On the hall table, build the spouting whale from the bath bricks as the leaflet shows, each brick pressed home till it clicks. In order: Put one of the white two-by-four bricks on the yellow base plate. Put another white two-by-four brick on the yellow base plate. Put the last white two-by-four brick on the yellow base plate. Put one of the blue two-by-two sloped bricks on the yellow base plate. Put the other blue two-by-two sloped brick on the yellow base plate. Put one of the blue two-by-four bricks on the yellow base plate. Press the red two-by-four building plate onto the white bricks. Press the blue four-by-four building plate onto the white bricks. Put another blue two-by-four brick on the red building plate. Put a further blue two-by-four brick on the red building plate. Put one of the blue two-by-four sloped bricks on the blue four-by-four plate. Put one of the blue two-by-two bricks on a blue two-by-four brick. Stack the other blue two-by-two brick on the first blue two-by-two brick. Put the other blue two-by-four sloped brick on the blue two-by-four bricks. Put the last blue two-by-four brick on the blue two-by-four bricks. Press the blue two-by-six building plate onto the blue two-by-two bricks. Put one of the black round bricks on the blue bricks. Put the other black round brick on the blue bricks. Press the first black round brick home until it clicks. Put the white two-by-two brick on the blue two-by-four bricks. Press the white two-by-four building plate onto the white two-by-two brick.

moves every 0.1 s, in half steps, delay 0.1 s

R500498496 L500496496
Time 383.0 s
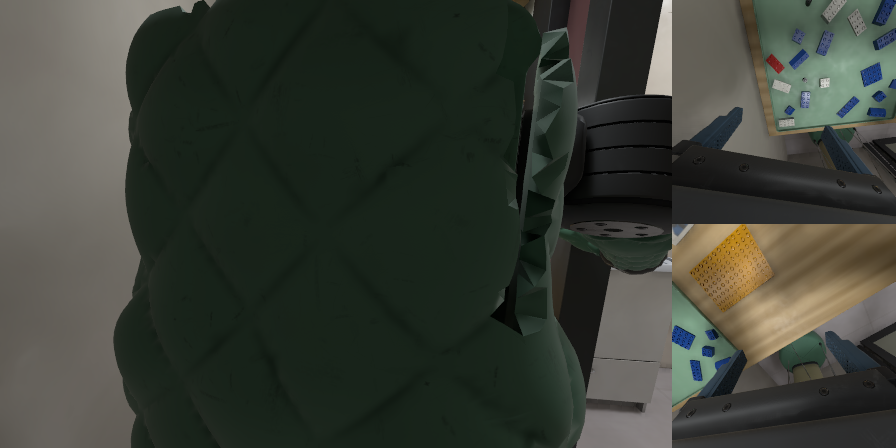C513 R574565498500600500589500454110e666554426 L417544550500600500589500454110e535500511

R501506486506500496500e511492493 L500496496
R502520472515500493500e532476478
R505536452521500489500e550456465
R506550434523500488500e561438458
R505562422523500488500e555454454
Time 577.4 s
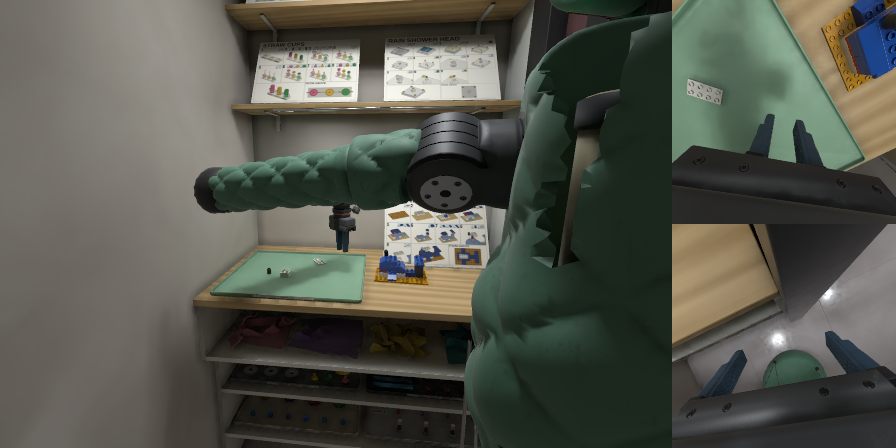C513 R647616445511594532595500467110e765564411 L504596551503600500556498417027e428524449

L372520496
L371518498502502502500
L372518496
L374518495
L384516497
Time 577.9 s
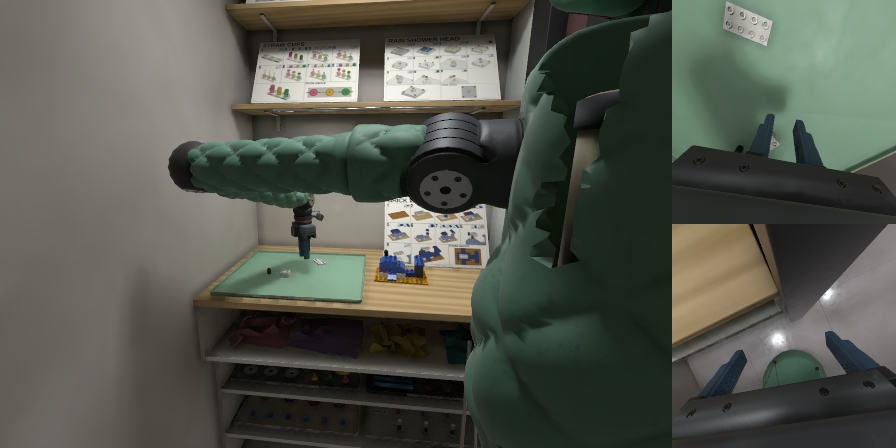C513 R647616445511594532595500467110e765564411 L467603550501600499554499416027e421510437

L398514498502500502500
L418512498502502502500
L435508496
L450504495
L468500497
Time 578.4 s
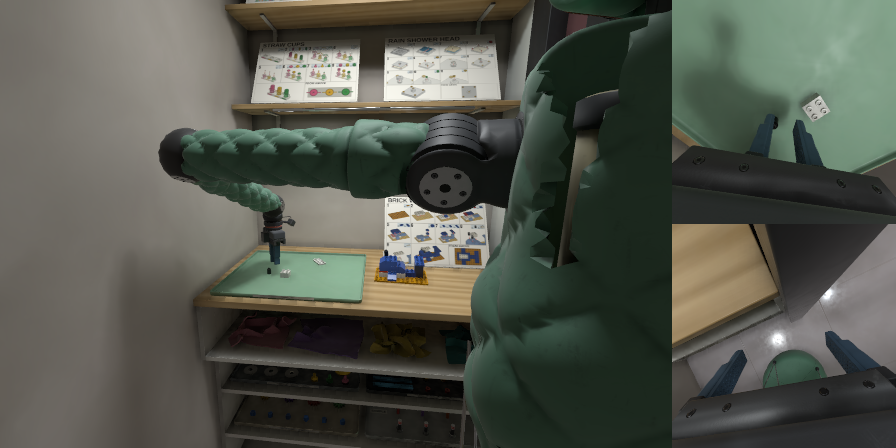C513 R647616445511594532595500467110e766564410 L441607549501600500554500416027e420504434

L484498498
L492498498
hold
hold
hold
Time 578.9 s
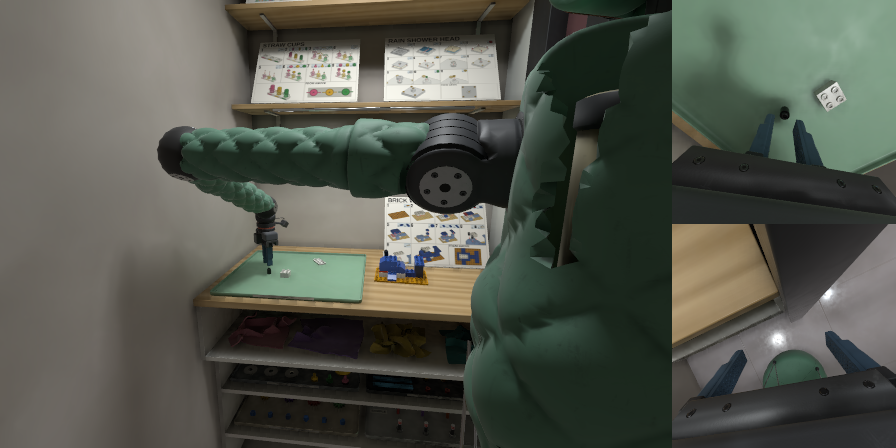C513 R647616445511594532595500468110e766564410 L436608549500600500554500416027e420503433

hold
hold
L502494498
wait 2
L505518497500500500505
L506538499
L504536499
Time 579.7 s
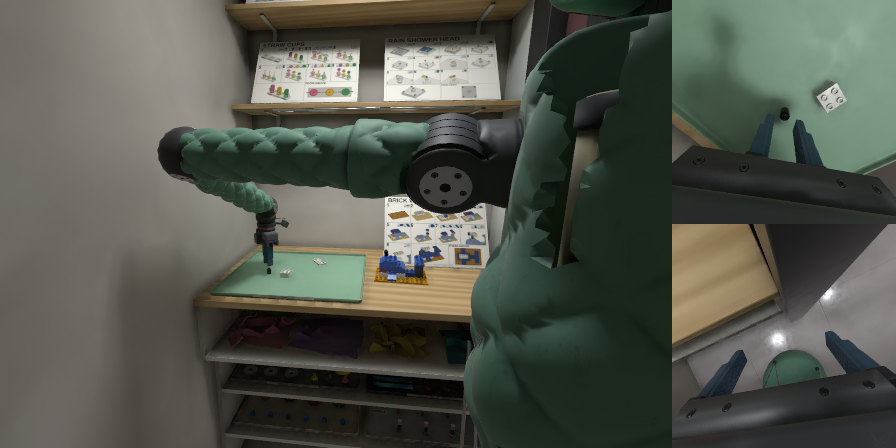C513 R647616445511594532595500467110e766564410 L437610549500600500554500416027e420504434

L500522498
L501510496
hold
hold
hold
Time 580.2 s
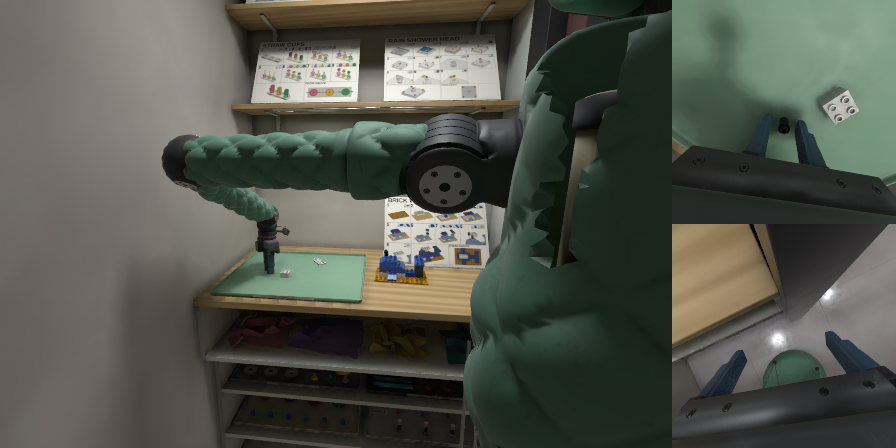C513 R647616445511594532595500468110e766564410 L437616550500600500554500416032e420507435

hold
hold
L500496498500500500468
hold
hold
hold
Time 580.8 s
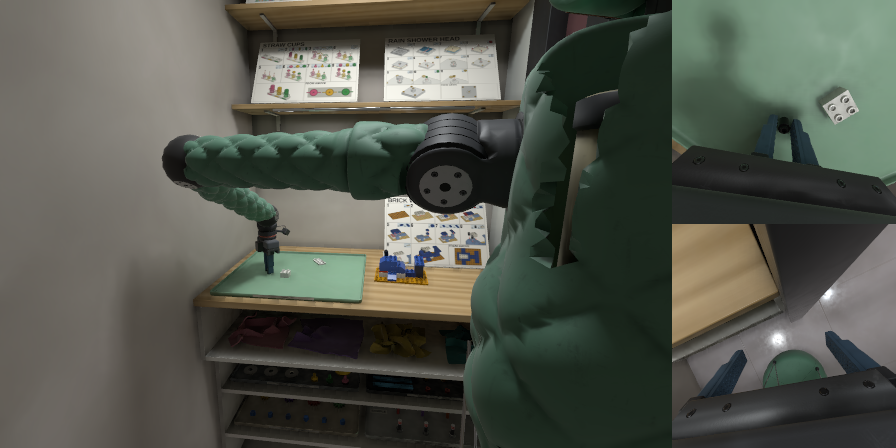C513 R647616445511594532595500468110e766564410 L437616550500600500554499416015e421507435

hold
hold
L503478497
L507450497
L519438496
L537450492
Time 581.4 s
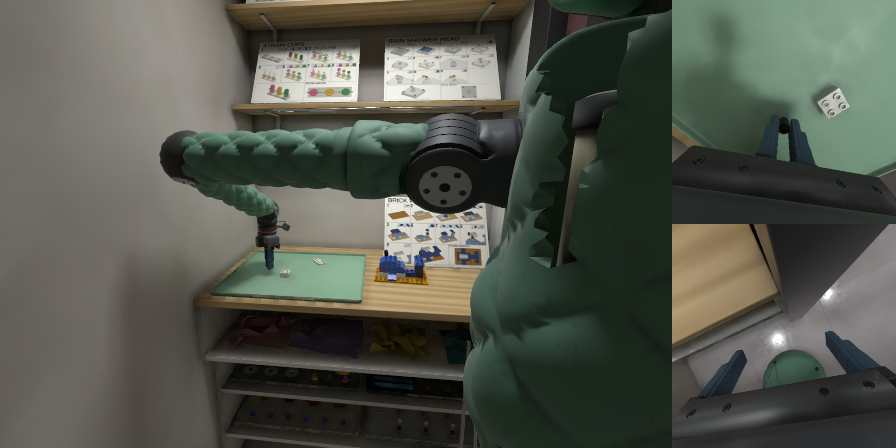C513 R647616445511594532595500468110e766564410 L438610550500600500554500416014e420505434

L557466492
L582476492500498500500
L601480490
L618476485
L624474485
